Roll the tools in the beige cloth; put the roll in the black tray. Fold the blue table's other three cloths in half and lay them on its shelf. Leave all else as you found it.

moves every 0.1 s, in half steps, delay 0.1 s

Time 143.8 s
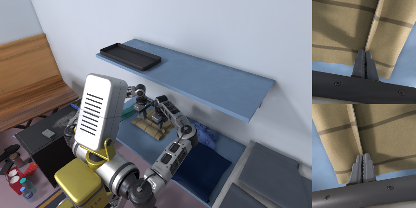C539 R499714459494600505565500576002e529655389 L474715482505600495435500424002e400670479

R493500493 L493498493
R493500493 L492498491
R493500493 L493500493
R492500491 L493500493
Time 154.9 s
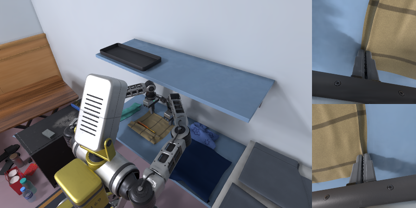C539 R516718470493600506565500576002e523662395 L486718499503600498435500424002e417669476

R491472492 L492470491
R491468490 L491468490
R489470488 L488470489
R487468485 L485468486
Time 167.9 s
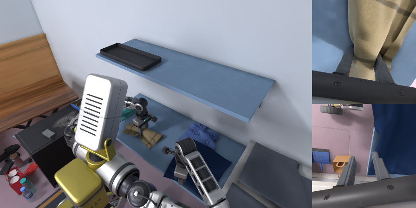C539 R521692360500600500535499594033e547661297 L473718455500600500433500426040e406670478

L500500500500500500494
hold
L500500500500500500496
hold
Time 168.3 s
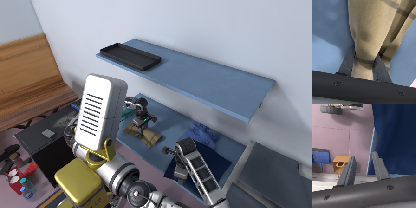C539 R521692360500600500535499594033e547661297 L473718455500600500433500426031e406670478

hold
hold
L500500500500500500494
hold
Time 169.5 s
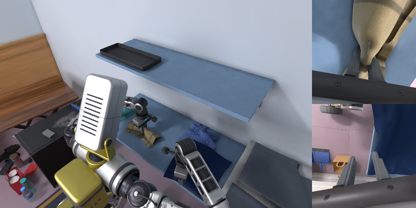C539 R521692360500600500535499594033e547661297 L473718455500600500433500426015e406670478

L500500500500500500495
L500500500500500500504
hold
hold
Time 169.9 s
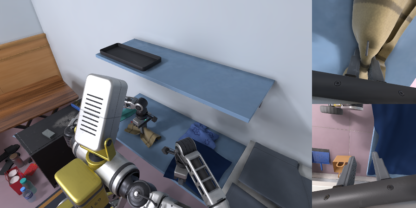C539 R521692360500600500535499594033e547661297 L473718455500600500433500426015e406670478

hold
hold
hold
hold
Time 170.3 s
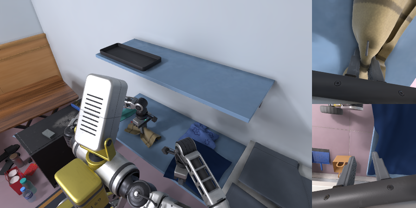C539 R521692360500600500535499594033e547661297 L473718455500600500433500426015e406670478

hold
hold
hold
hold
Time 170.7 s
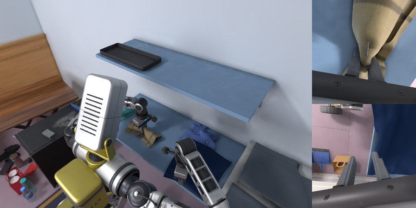C539 R521692360500600500535499594033e547661297 L473718455500600500433500426015e406670478

hold
hold
hold
hold
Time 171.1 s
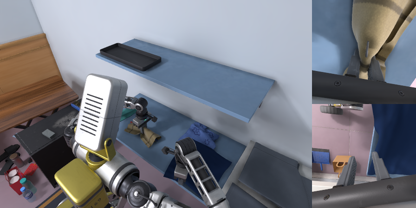C539 R521692360500600500535499594033e547661297 L473718455500600500433500426015e406670478

hold
hold
hold
hold
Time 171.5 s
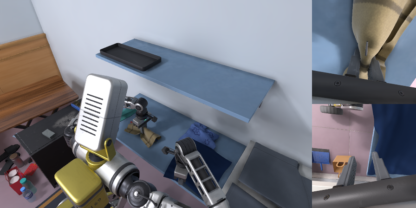C539 R521692360500600500535499594033e547661297 L473718455500600500433500426015e406670478

L500500500500500500510
hold
hold
hold
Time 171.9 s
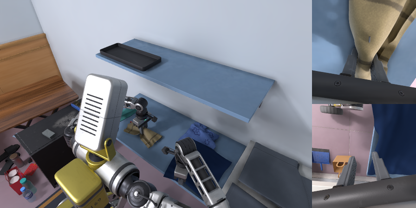C539 R521692360500600500535499594033e547661297 L473718455500600500433500426025e406670478

L500500500500500500513
hold
hold
hold
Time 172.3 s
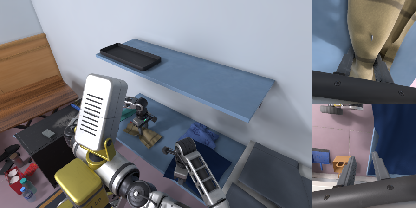C539 R521692360500600500535499594033e547661297 L473718455500600500433500426038e406670478

L500500500500500500514
hold
hold
hold
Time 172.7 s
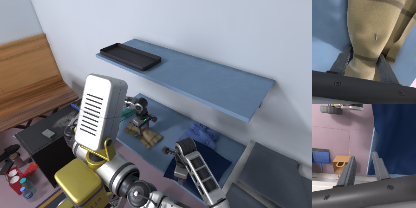C539 R521692360500600500535499594033e547661297 L473718455500600500433500426052e406670478

L500498500500500500514
hold
hold
hold
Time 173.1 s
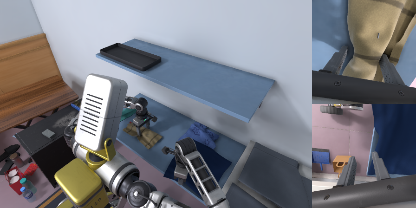C539 R521692360500600500535499594033e547661297 L473718455500600500433500426066e406670478

L500500500500500500514
hold
hold
hold
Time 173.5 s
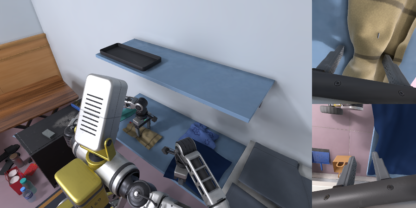C539 R521692360500600500535499594033e547661297 L473718455500600500433500426080e406670478

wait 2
L500492500
L500480500
L500468500
L499460501
L500456503
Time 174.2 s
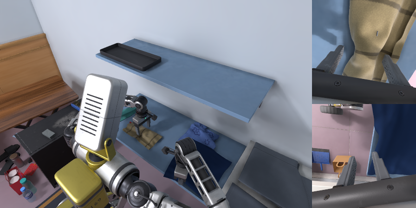C539 R521692360500600500535499594033e547661297 L473714455500600500433500426080e406668478

L500458503500500500497e501474499
L497466503500500500497
L493476507499500499492
L480484520495498494500
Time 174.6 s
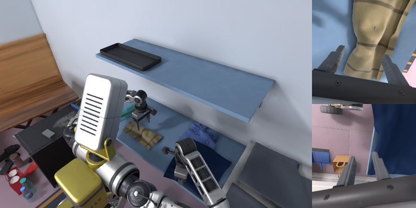C539 R521692360500600500535499594033e547661296 L473705455500600500433501426077e406663478

L465488533488498489494
L452490545484498485500
L444492552483496481494
L444496552481496479500
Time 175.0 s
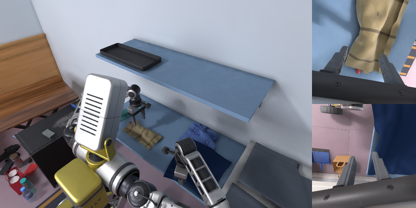C539 R521692360500600500535499594033e547661296 L466701462508599492434500425065e393665479

L449500548481498479497
L452506545480500478500
L451512544477500475497
L452518542477498475500
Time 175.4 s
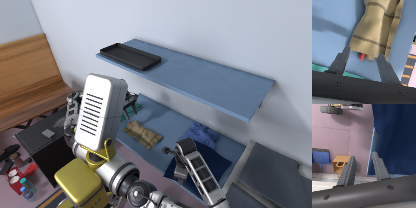C539 R521692360500600501535499594033e547661296 L454701473525594478435500424056e372670475

L458520540480500475497
L468518531486500481500
L479512521489500488500
L490506509495500494500
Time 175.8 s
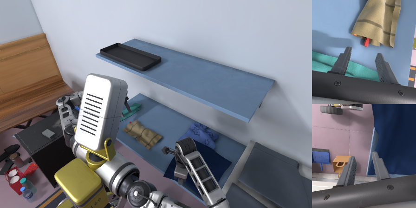C539 R521692360500600501535499594033e547661296 L445705481542584465435500424050e359672468

hold
hold
hold
R495500507500502500500 L500500497500500503497
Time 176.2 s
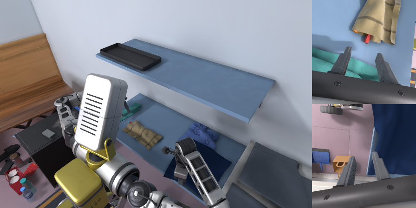C539 R521692360500600500535499594033e547661296 L443706482544582463435500424050e357672467

R488502516500504500500 L501500492501500504495
R478504530499506501500 L501500486505500506500
R471506539500510500500e518470551 L501500480508500509497
R464508550501512501500 L500500476511500512500e503490503
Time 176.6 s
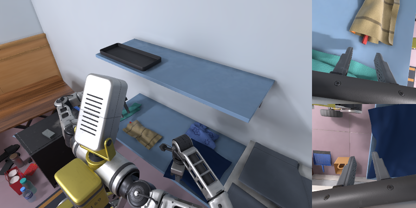C539 R518692365500600500539500592033e549658302 L444706480541585465435500424042e358672468

R458510558501514501497 L500500470512500513500
R452512566500514500500 L500500470512500513500
R449512569500514500500 L501502467512502516495
R450514571501514501500 L501500467512502516500
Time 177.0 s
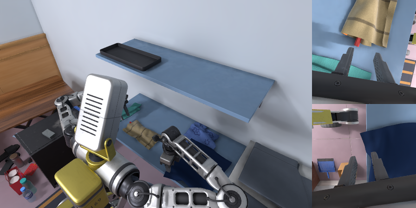C539 R508695378500600500548500588030e553650320 L444706474531591473435500424037e358671468

R452514569501514501500e493470597 L502500469512500513497
R455514567501514501500 L503500473511500512500
R458514564501512501500 L503500473511500512500
R461516561503508503500 L506502473511500512500
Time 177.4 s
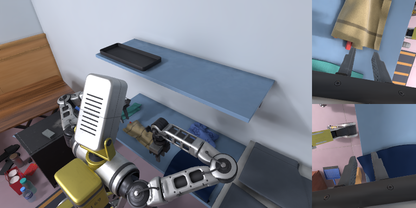C539 R497698393500600500558501582030e552644342 L444706467521596482435500424034e362670470

R461518561504506502500 L506504476508500512497
R462520566504506504500 L506506476508500512500
R460522570504506504497 L506508476509500510500
R459524568504504504500e469502565 L506510476509502510500
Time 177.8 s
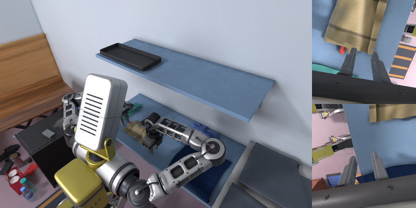C539 R489702407497600501562501579029e547643359 L445707462512599489435499424031e368669473

R462524566504504504500 L504512478509502510497
R468524560504504502500 L506514479508500509500
R473524554504504502500 L505514482507500507500
R479524540 L504514486505500506500
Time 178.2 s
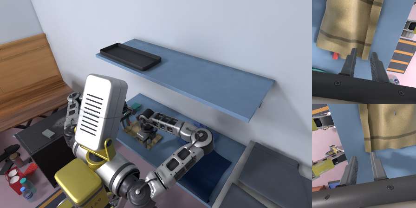C539 R480708421495600503564500577027e540645373 L447710457505600496435500424028e374670475

R487522528501502501500 L503514492
R493522517 L503516495500500503500
R498522510 L501518499
R500520503 L501518499
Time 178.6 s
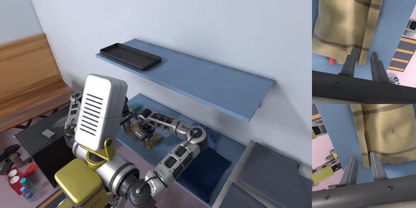C539 R478713427494600504565500576027e536648379 L447714455502600497435499424028e378671476

R500520503 L499518499
R500516503 L500514500
R500510503 L500510500
R500504500
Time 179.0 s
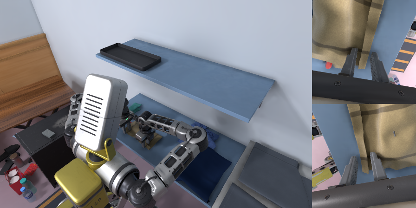C539 R478717428494600504565500576027e536650380 L447717455502600497435499424028e378672476

R500502500
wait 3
R500502500 L501502501
R500504500 L501504501
R500506500 L500504500
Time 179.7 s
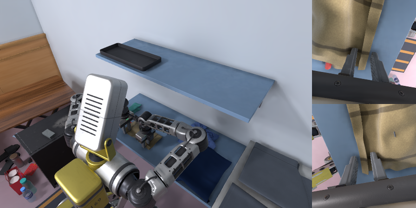C539 R478717428494600504565500576027e536651380 L447717455502600497435499424028e378672476

R500506500 L499504499
R500506500
R500506500500500500495 L500502500500500500494
R499506499
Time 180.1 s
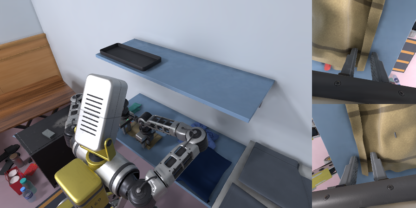C539 R478718428494600505565500576027e536651381 L447718455502600497435499424028e377673476

hold
R499506499500500500497
hold
R499506499499500501500
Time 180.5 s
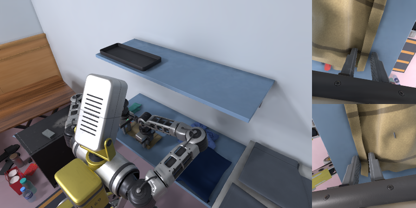C539 R478718428495600505565499576019e536651381 L447718455502600497435499424028e377673476

R499506499499500501497 L500502500500500500495
hold
R500508497 L500504500
hold
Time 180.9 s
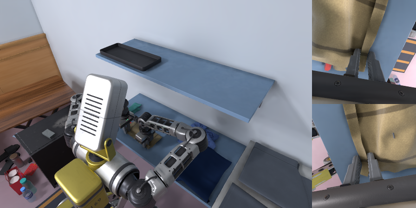C539 R478718428495600505565499576017e536651381 L447718455502600497435500424017e377673476

R499506499499500501496 L500504500500500500496
hold
R499508499499500501496 L500504500499500501496
hold
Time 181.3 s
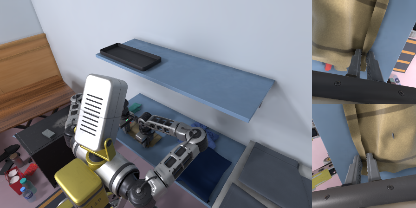C539 R478718428495600505565499576013e536651381 L447718455502600498435500424013e377673476

R500506497499500501497 L500504500500500500497
hold
hold
hold
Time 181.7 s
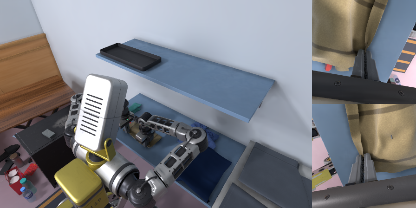C539 R478718428494600505565500576004e536651381 L448718455502600498435500424003e378673476

hold
hold
hold
hold
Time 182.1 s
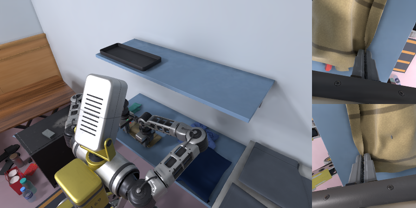C539 R478718428494600505565500576004e537651380 L448718455502600498435500424003e378673476

hold
hold
hold
hold
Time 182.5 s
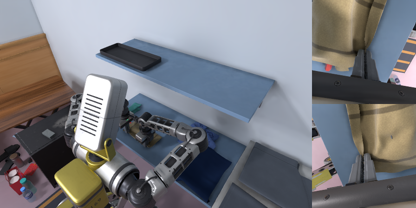C539 R478718428494600505565500576004e537651380 L448718455502600498435500424003e378673476

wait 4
R500508497
hold
hold
L499506499
R501506499
L500504500
hold
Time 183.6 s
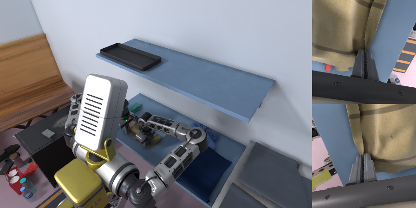C539 R478718428494600505565500576004e537651380 L448718455503600498435500424003e378673476

hold
hold
R500508497
hold
hold
hold
R501506499
hold
hold
R500508497
hold
hold
hold
hold
R501506499
hold
hold
R500508497
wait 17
R500504500 L499502501
R500502500 L499500501
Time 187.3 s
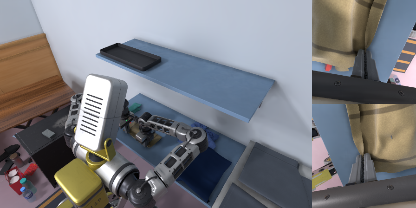C539 R478718428494600505565500576004e537651380 L448718455502600498435500424003e378673476

R500498500 L499496501
R500494500 L501490501
R501490501 L501488501499500499500
R503486503500500500495 L503486503
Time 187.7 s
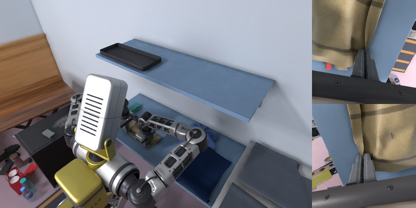C539 R478718428494600505565500576003e536651381 L448717455502600498435500424003e378672476

R503486503 L503486503
R503486503 L503486503
R505484506 L505484506
R507480507 L507482507
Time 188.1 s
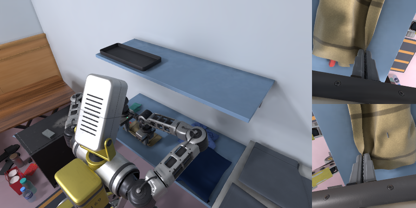C539 R478715428494600505565500576002e536650380 L448714456503600497435500424003e378671476

R509480510 L509480510
R510480515 L512478513
R513480515 L513478515
R513480515 L513480515
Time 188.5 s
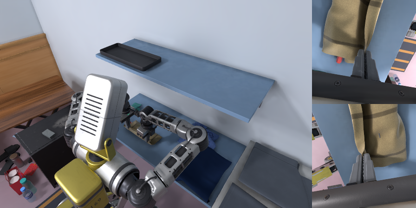C539 R480710431494600505565500576002e536648380 L450710458503600497435500424003e380670477

R515482516 L515482516
R516484518 L516484518
R516484518 L517486519
R516484521 L519486521
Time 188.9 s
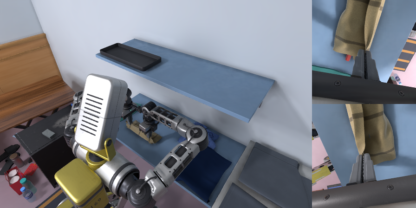C539 R483706434494600505565500576002e536647379 L453705462503600497435500424003e383668478

R518486524 L520486522
R523488525 L521488524
R524490527 L523488525
R524490527 L524490527
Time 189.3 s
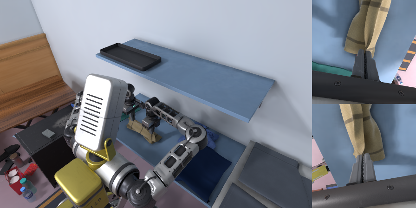C539 R488703440494600505565500576002e535647380 L458702467503600497435499424003e388667478

R523492525 L524494527
R523496525 L523498525
R525502526 L524500527
R528506529 L525504528
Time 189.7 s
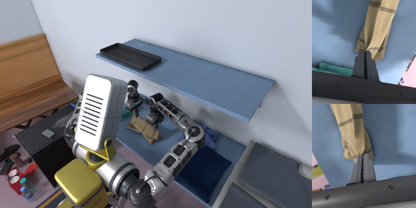C539 R493701445494600505565501576002e534648382 L463701473503600497435499424003e393667479

R529510530 L528510529e524494500
R528512531 L529512530
R526512530 L526510530
R523510525 L524512527
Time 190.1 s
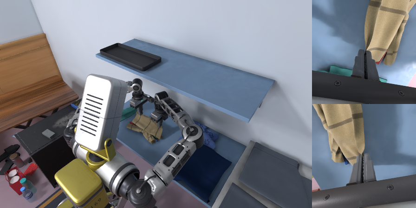C539 R499703452494600504565501576002e533650384 L469702479503600497435499424003e398666479

R519508518 L517510519
R512506513 L512506511
L505502506
R501502501
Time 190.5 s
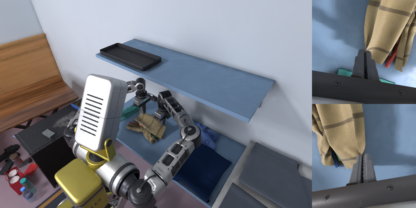C539 R503705456494600505565501576002e531652386 L473704484503600497435499424003e402667479

L500500500
hold
hold
R503502503 L503502503
R507504507 L507506507
